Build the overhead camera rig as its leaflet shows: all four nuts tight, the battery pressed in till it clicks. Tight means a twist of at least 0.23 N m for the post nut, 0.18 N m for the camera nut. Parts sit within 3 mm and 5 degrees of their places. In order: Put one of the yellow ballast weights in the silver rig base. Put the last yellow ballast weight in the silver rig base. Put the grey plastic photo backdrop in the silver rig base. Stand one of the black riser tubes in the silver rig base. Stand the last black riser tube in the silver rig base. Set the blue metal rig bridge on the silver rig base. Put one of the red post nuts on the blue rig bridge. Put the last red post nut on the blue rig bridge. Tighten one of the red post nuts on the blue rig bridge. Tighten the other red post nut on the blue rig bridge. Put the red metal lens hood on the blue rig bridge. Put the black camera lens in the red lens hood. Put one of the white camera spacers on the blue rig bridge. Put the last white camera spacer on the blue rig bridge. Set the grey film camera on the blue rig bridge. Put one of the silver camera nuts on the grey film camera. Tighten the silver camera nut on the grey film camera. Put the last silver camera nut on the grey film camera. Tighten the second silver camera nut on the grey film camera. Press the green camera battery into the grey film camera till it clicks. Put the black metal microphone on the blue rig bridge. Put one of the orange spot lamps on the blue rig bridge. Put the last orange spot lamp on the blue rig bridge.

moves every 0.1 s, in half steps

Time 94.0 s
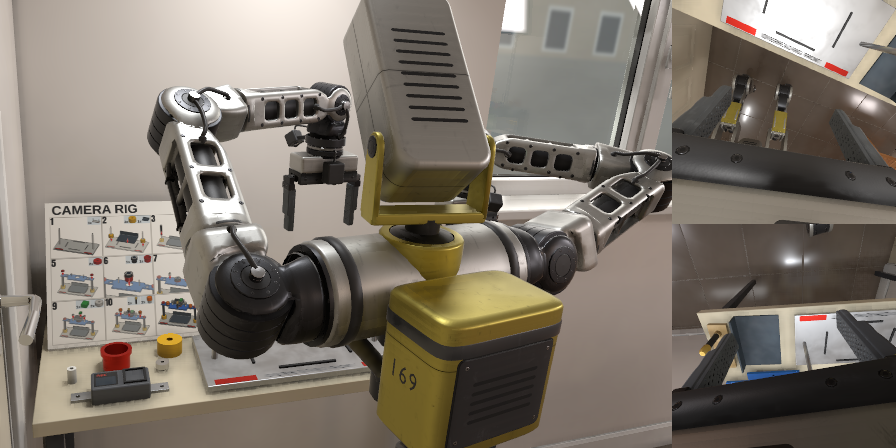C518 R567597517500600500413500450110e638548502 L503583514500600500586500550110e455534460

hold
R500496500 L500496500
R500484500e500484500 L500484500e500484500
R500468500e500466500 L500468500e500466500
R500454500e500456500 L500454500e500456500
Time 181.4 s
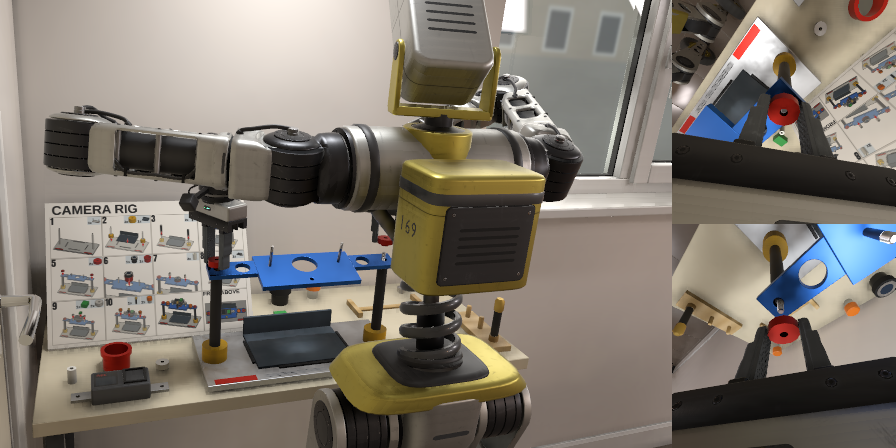C518 R538604559505594533401500516033e593526575 L455610527501600500423500563032e416544467

R497522490498500500500
R498518496
R500516500
R500514500
R500514500
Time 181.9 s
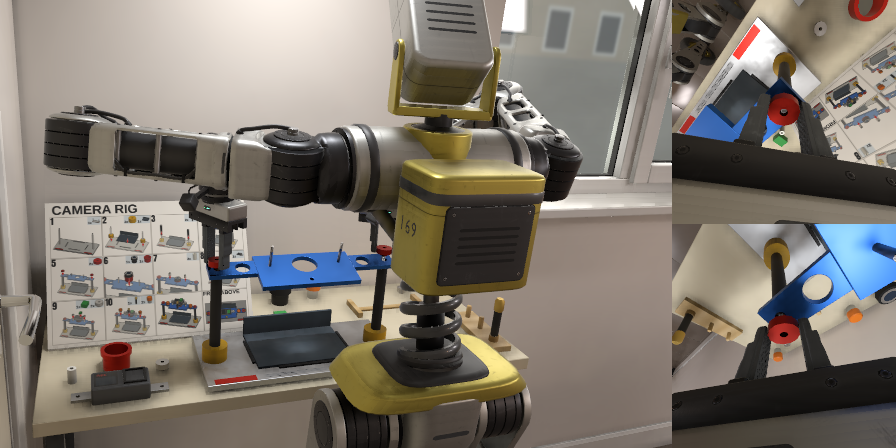C518 R537608558505594533401500516033e592530575 L455610527501600500423500563032e416544467

R500514500
hold
hold
R500502500500502500515
R500502500500502500512
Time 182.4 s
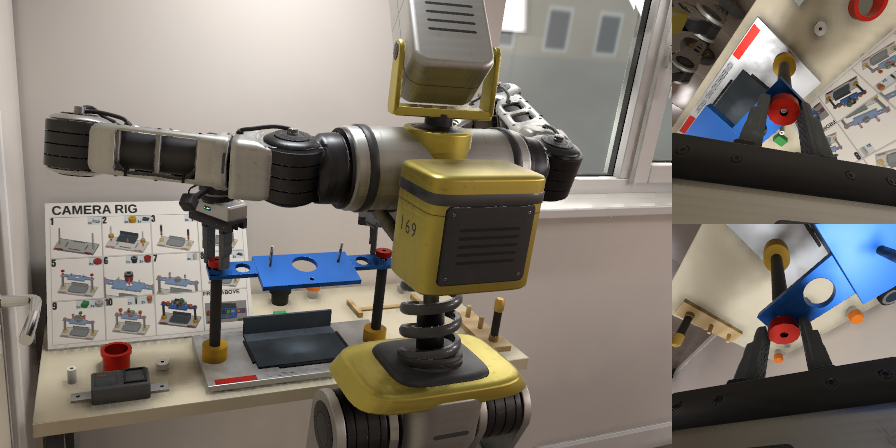C518 R537610558505594533401500516034e591531576 L455610527501600500423500563032e416544467

hold
hold
R498496500
R498478500e504480496
R500462502496498500500e516470493
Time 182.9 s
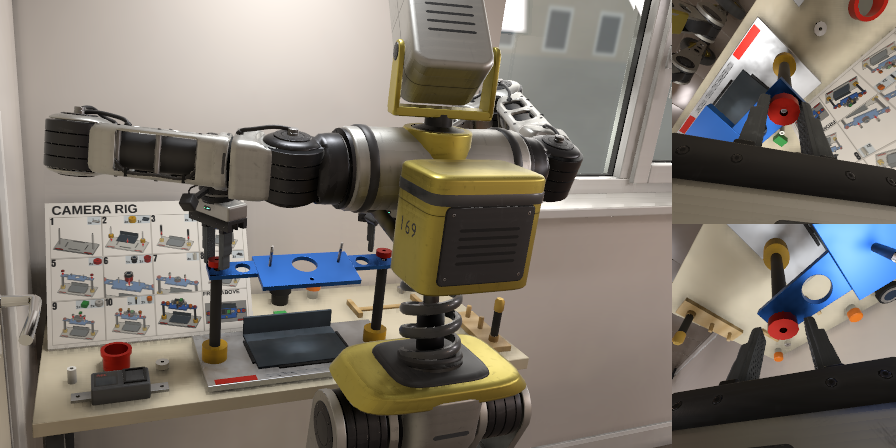C518 R537607558505594533401500516044e591529575 L455610527501600500423500563032e416545467

R500466500488490503500
R498482500480484503503
R498494500476480501500
R498498500474480501495
R498500500474480501500
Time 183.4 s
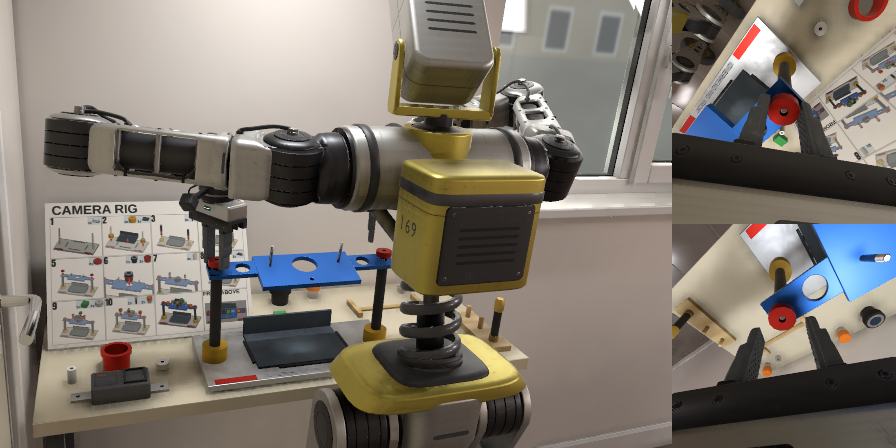C518 R537603558500599513400500500047e601528575 L455611527501600500423500563032e416544467

R500502500474480499500
R500500500480484499505
R500500500488490499500
R500502500494496498500
hold
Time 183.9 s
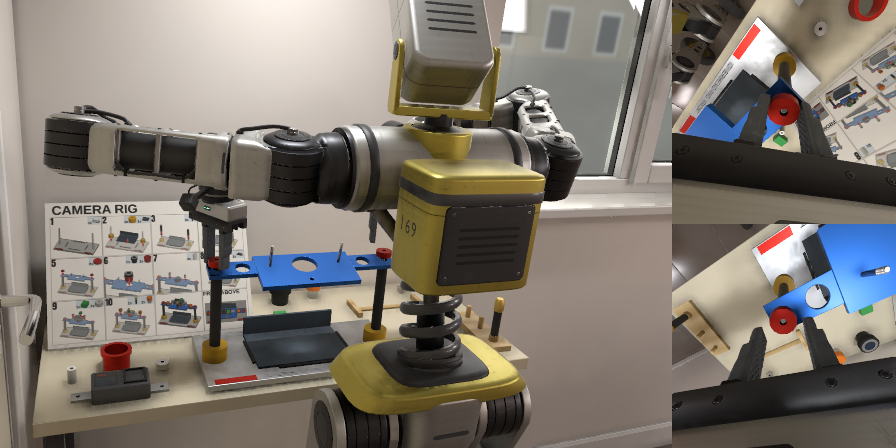C518 R537603557500600500401500490042e605532575 L455611527501600500422500563032e416544467

hold
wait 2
R500516500
R502532500
R502536498
R500528498500500502500
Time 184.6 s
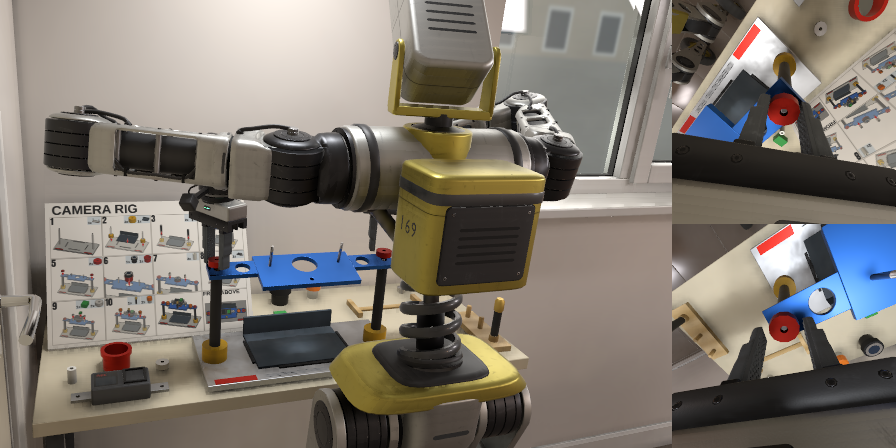C518 R537608557500600500401500490042e604535576 L455611527501600500423500563031e416544467

R500516500
hold
hold
R500500502500500500482
hold
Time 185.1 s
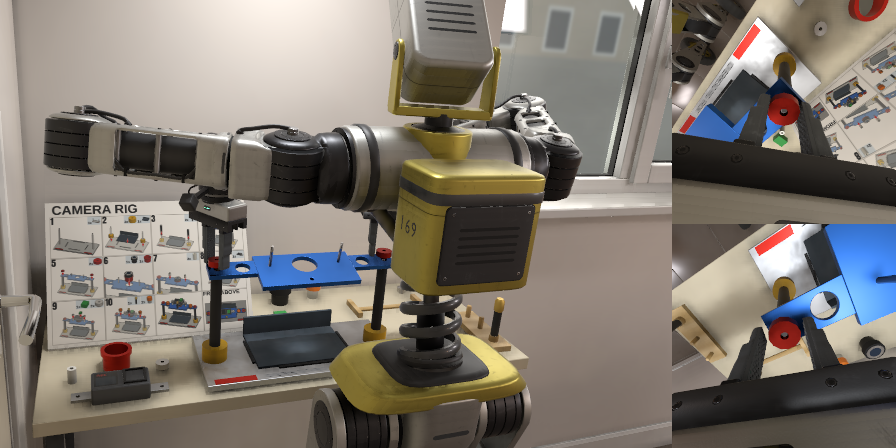C518 R537610557500600500401499490037e605536576 L455611527501600500422500563031e416544467

hold
R500500500
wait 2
R500500500500542500504 L500502500500528500506
R500500500500586500500e496494498 L500502500500556500500
R500500500500600500500 L500502500500566500500
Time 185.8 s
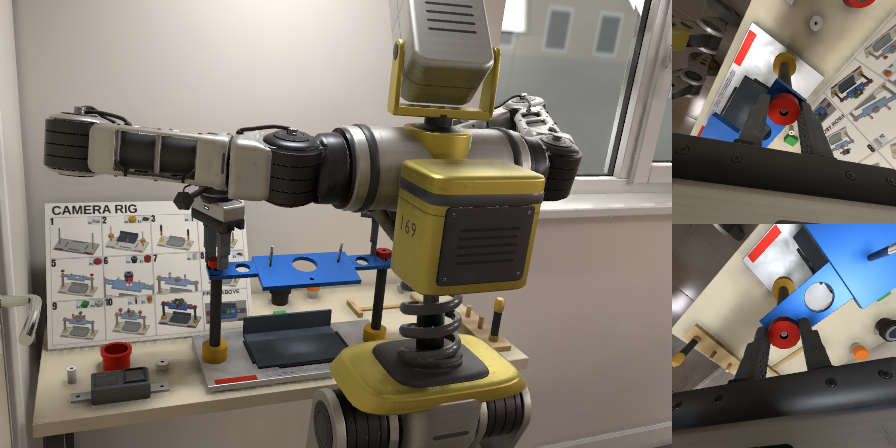C518 R537610557499600500402499522033e605535576 L455611527501600500437500578032e416545467

R500500500500600500500 L500502500502568500500
R500500500500600500500 L500502500502568500500
R500500500500600500500e498496500 L500502500500568500500
R500500500498600500500 L500502500500566500500
R500500500498600500500 L500502500502566500500
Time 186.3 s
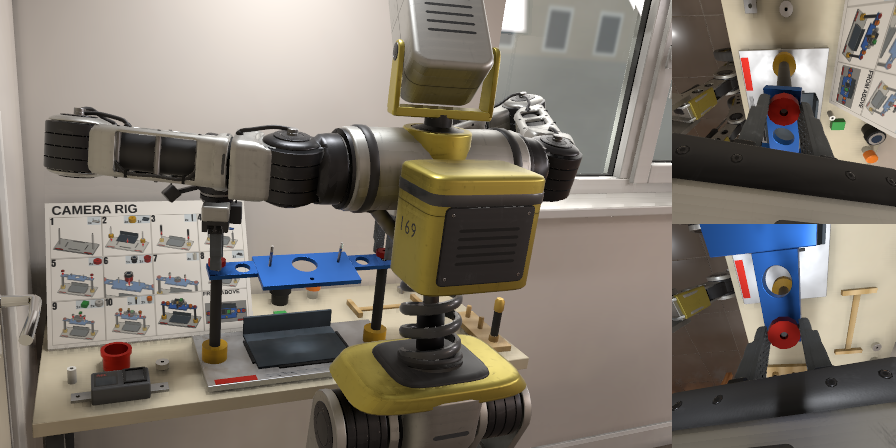C518 R537610557500600500461500592033e604535576 L455611527501600500496500600032e416545467

R500500500500600500500 L500502500500566502500e500494502
R500500500500600500500 L500502500500566502500
R500500500498600500500e502496500 L500502500500566500500
R500500500500600500500 L500502498500568500500
R500500500500600500500 L500502498500568500500
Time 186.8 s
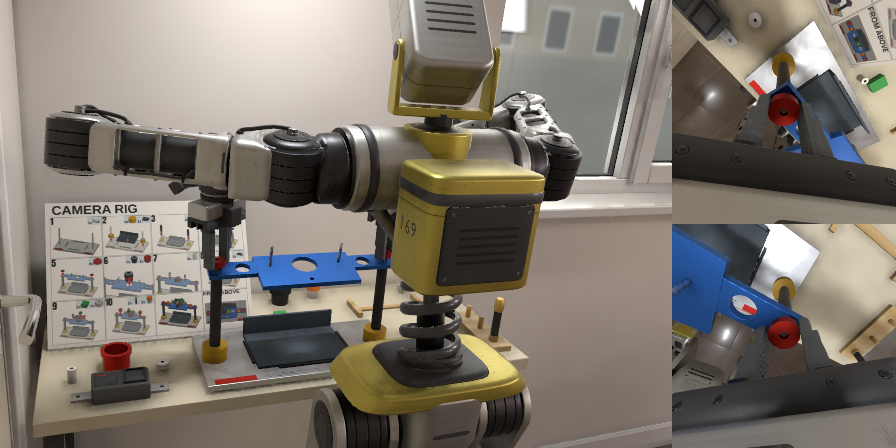C518 R537610557500600500552500585033e604535576 L455611527500600501556499583032e416544467

R500500500500600500500e502496500 L500502498500566500500
R500500500500600500500 L500502498500566500500
R500500500500600500500 L500502498500566500500
R500500500500600500500e500496500 L500500498500566500500
R500500500500600500500 L500500498500566500500
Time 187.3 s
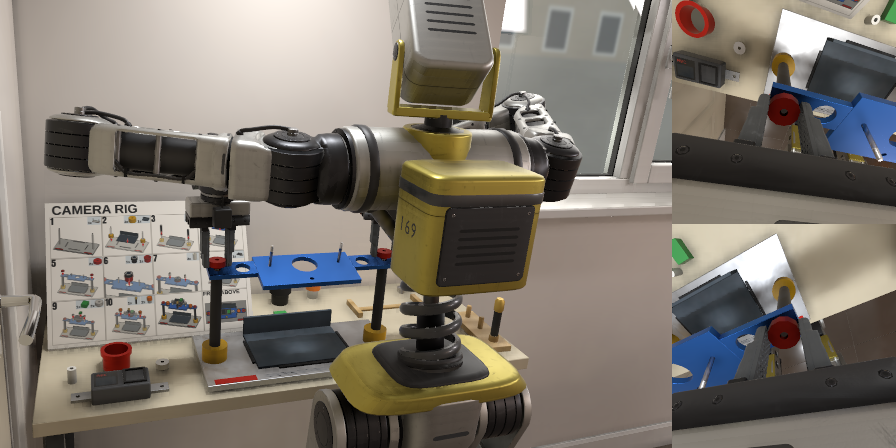C518 R537611557500600500600500507033e604534576 L456611527501600501594499533032e416545467

R500500500500600500500 L500500498500566500500e500492498
R500500500500600502500 L498500498500566500500
R500500500500600502500e498494498 L498500498500566500500
R500500500500592500500 L498500498500562502500
R500500500500556500500 L498500498500538502500
